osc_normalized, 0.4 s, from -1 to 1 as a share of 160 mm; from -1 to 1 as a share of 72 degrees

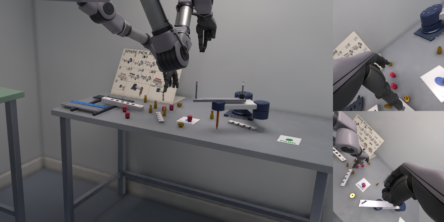R 460 -307 377, 0 -1 -100, 98 21 0, 15, tips 15 31 124, 22 60 125, 5 62 125, -12 43 56, -28 40 51. L 615 -92 142, 0 0 -100, -100 0 0, 96, tips 15 12 123, 26 -105 124, 5 -106 125, -16 -106 122, -40 -102 103. Base. Camera -1060 -902 564, 86 42 -28, 45 -89 3

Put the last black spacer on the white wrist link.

[-0.069, 0.042, -0.492, 0.001, -0.001, 0.092, 1.00, 0.002, 0.031, -0.012, 0.000, -0.017, -0.002, 0.000, -0.011, -0.005, 0.000, 0.000, 0.000, 0.000, 0.000, 0.000, 0.000, 0.000, 0.000, 0.000, 0.000, 0.000, -1.00, 0.000, 0.000, 0.000, 0.000, 0.000, 0.000, 0.000, 0.000, 0.000, 0.000, 0.000, 0.000, 0.000, 0.000, 0.000, 0.000, 0.000, 0.000]
